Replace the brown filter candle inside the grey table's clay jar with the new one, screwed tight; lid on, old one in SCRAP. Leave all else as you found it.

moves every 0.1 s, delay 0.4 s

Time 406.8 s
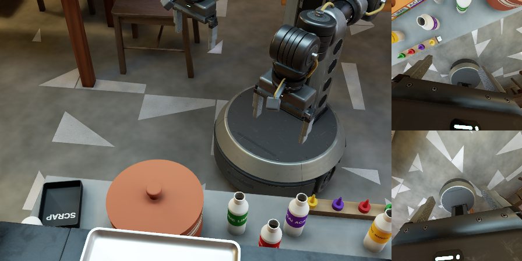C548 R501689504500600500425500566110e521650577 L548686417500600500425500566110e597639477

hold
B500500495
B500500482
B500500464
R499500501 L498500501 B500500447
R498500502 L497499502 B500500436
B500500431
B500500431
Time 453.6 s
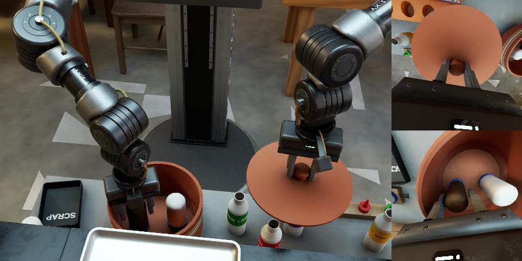C548 R467724385500600500599500515052e427630424 L554686383500600500402500522033e600593415

R500499500500561500500
R500499501500560500500e501501500
R500500501500560500500e500500501
R500499500499560500500e500498500
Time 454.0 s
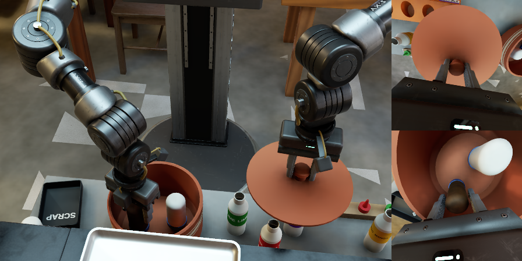C548 R467724385500600500578500438052e427634425 L554686383500600500402500522033e600593415

R500500501500560500500e499498501
R499499501500560500500e500500500
R500500501500560500500e500502501
R500500501500560499500e499501500
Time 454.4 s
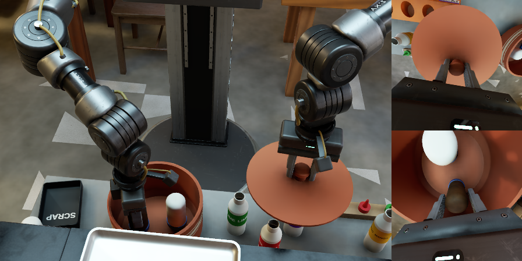C548 R467724385500600500506500400052e427633425 L554686383500600500402500522033e600593415

R499500500500559500500
R499499500500560500500e499500501
R500500501500560500500
R500500501499561500500
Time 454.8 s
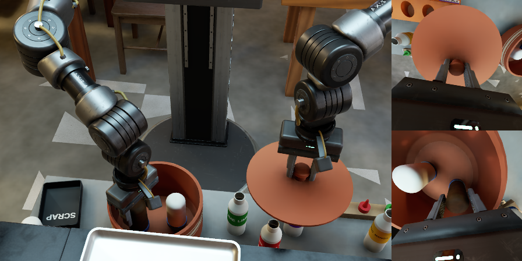C548 R468724385500600500430500428052e427634425 L554686383500600500402500522033e600593415

R500500501500548500500
R499500501500525500500
R500499501500507500500
hold
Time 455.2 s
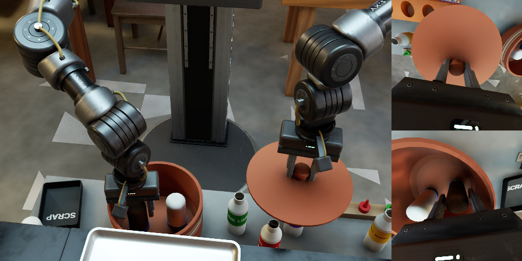C548 R467724385500600500400500503052e427634425 L554686383500600500402500522033e600593415

R500499501500500500460
R499499500500500500460
R499500500500500499460
R500500500499500499460
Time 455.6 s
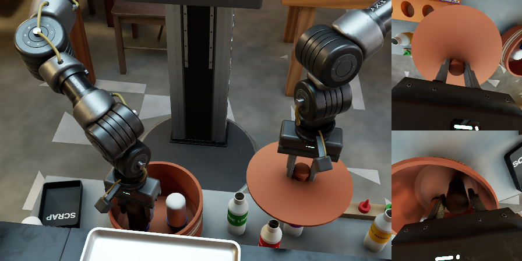C548 R467724385500600500407500536052e428637426 L554686383500600500402500522033e600593415

R500500500499500500490
R500500500500500499490
R500499500499487499490e497494498
R500499500499465500500
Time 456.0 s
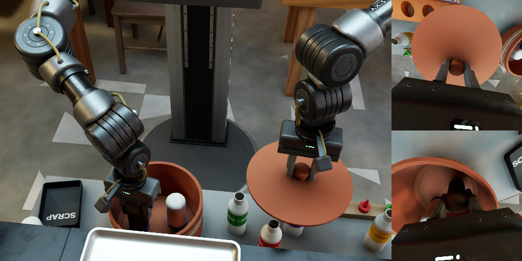C548 R467724385500600500407500536043e427637426 L554686383500600500402500522033e600593415

R500499500499448500500
R500499500500441500500
R500499500500440500500
R500499500500440500500e502486497
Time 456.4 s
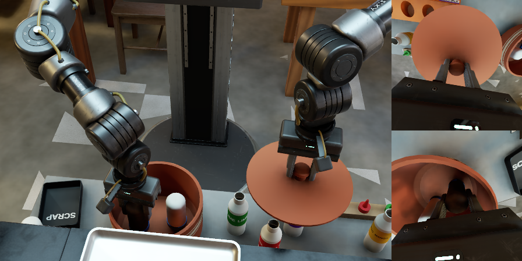C548 R467724385500600500403500525043e428637426 L554686383500600500402500522033e600593415

R500499500500440500500
R500499500500440500500
R501499501500440500500e504484497
R501499501500440500500
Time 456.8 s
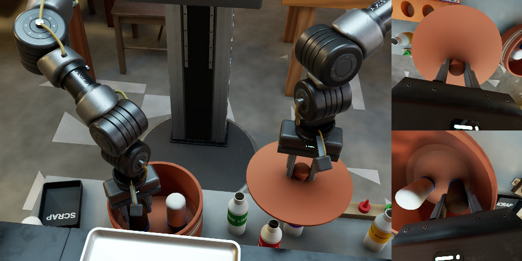C548 R467724385500600500415500447043e428632424 L554686383500600500402500522033e600593415

R501499501500439500500
R501499501500439500500
R501500501500440500500e509484498
R500499501500440500500e507487498
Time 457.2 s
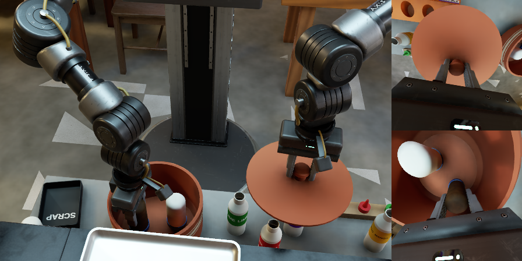C548 R467724385500600500481500402043e429626423 L554686383500600500402500522033e600593415

R500499501500441500500e504495498
R500499501500441500500e500499500
R500499501500440500500e500500500
R500499501500439500500e499500501
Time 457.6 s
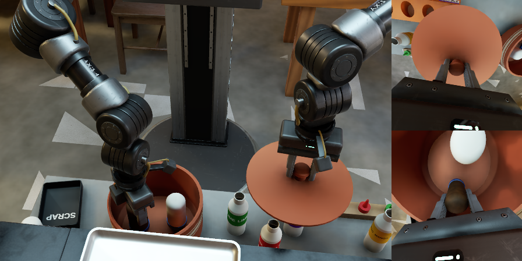C548 R467724385500600500561500421043e431620422 L554686383500600500402500522033e600593415

R500499501500440500500e499500501
R500499501500440500500e499502500
R499499501500440500500e499500500
R499499501500440500500e500498500
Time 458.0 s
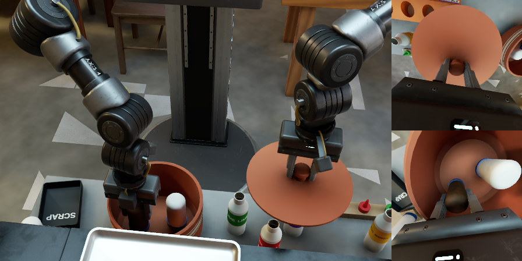C548 R467724385500600500600500491043e432619422 L554686383500600500402500522033e601593415

R499499501500440500500e500498500
R500499501500439500500e499500501
R500499500500440500500e501500500
R499499500500440500500e501501499
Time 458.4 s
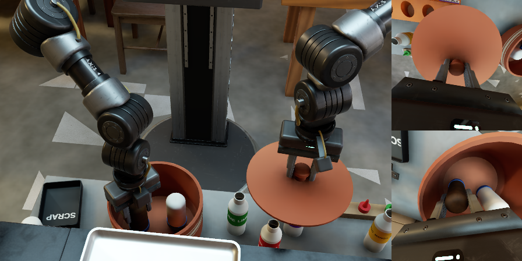C548 R467724385500600500574500568043e432619422 L554686383500600500402500522033e600593415

R499499500499440500500e501497499
R500499501499440500500
R500499501499452500500
R500499500500474500500
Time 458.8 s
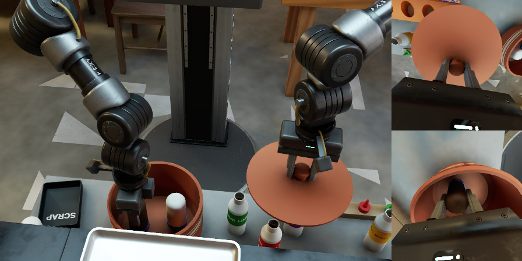C548 R467724385500600500499500600043e432619422 L554686383500600500402500522033e600593415

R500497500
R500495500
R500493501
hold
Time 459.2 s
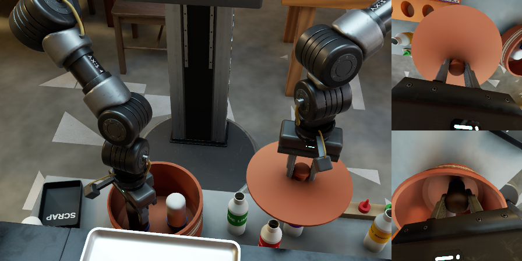C548 R467724385500600500433501575043e433616422 L554686383500600500402500522033e600593415

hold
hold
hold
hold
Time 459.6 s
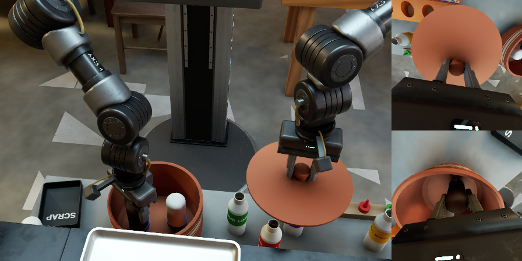C548 R467723385500600500432500573044e434615422 L554686383500600500402500522033e600593415

R499500500500500500510
R499500500500500500508
hold
R500499501
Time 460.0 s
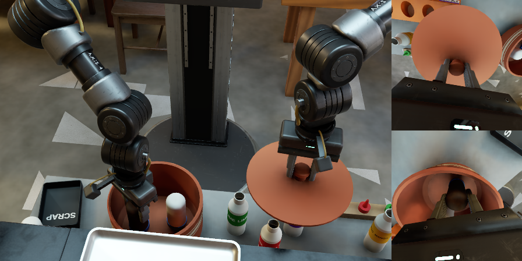C548 R467722385500600500432500573043e433614422 L554686383500600500402500522033e600593415

R500500501
R500502501
R500504501
R499504501500500501500
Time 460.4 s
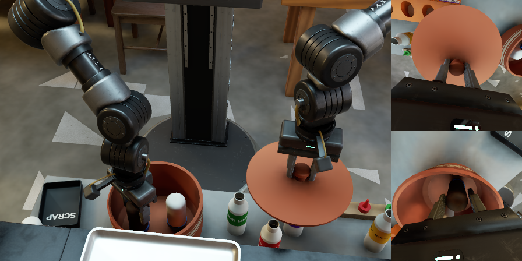C548 R467723385500600500432500573051e433614422 L554686383500600500402500522033e600593415

R499503501
hold
hold
R500499500500500500460
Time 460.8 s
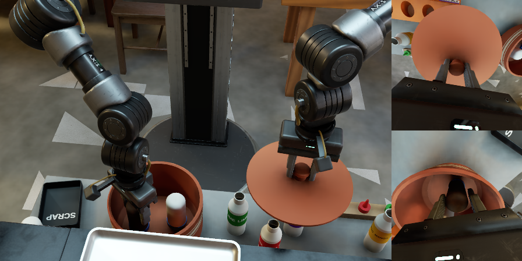C548 R467724385500600500432500573051e434615422 L554686383500600500402500522033e600593415

R500499500500500500460
R500500501500500500460
R499500501499500500460
R499500501500500500490
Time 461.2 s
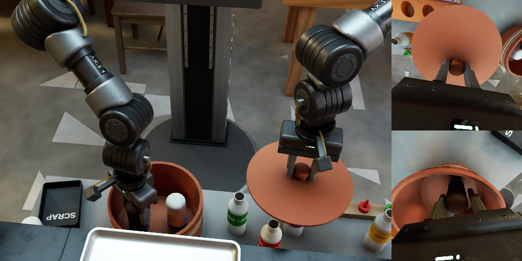C548 R467724385499600500432499573051e435616422 L554686383500600500402500522033e600593415

R499500501500500500490
R500500501500500500490
hold
hold
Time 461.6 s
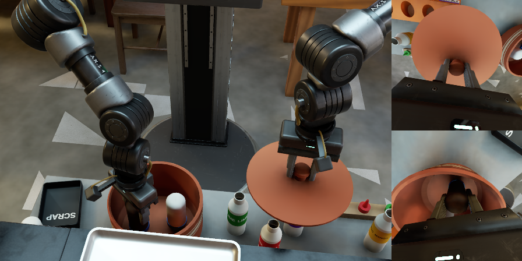C548 R467724385499600500432500573043e435616422 L554686383500600500402500522033e600593415

hold
hold
R500498501
R500496501
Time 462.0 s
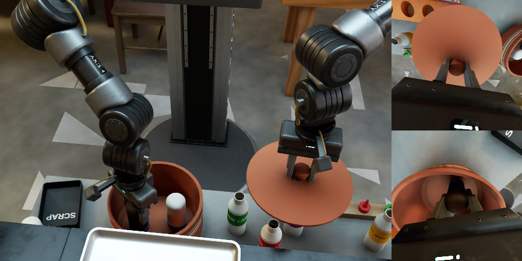C548 R467724385499600500432500573043e434616422 L554686383500600500402500522033e600593415

R499496500
hold
hold
hold
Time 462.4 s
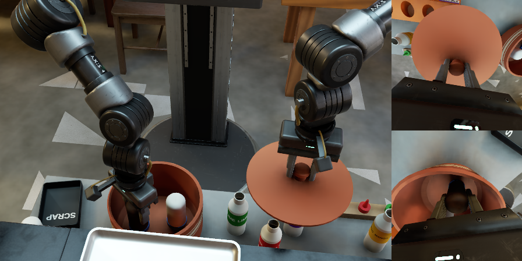C548 R467724385499600500432500573043e434616422 L554686383500600500402500522033e600593415

R500490501
R500480501500501500500
R499468501500507500500
R499462502500514499500
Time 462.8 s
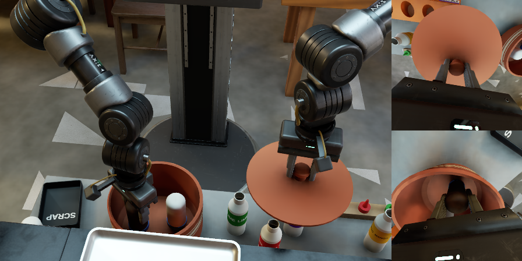C548 R467724385499600500432500573043e434615422 L554686383500600500402500522033e600593415

R498458502500518499500
R498458502500520500500
R498458502500520500500
R498460502500520500500
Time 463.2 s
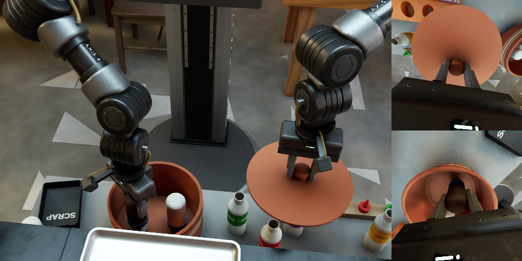C548 R467715385499600500436500577043e433610422 L554686383500600500402500522033e600593415

R498466502500516499500
R499474501500515500500
R499486501500524500500
R500494501500535500500
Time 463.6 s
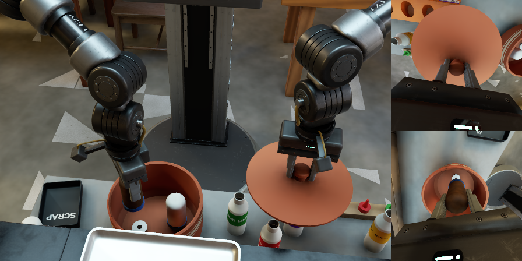C548 R466699386500600500459500591043e427599423 L554686383500600500402500522033e600593415

R500499501500542500500
R500499501500543500500
R499499501500541500500
R499499501500537500500
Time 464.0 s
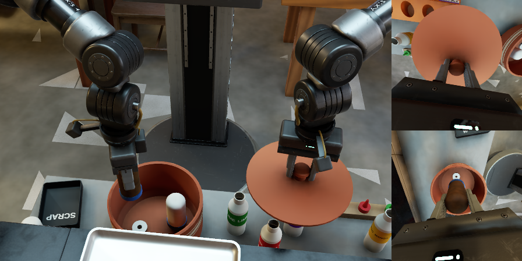C548 R466690386500600500488500599043e424594424 L554686383500600500402500522033e600593415

R500499501500525500500
R500499501500513500500
hold
hold
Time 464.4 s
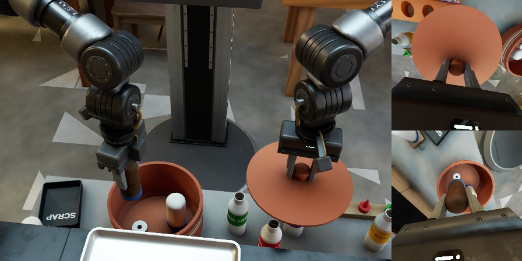C548 R466690386500600500544500590043e423598423 L554686383500600500402500522033e600593415

hold
R494499502499503499500
R487499502499507498500e482497503
R476499504498512497500e469494506
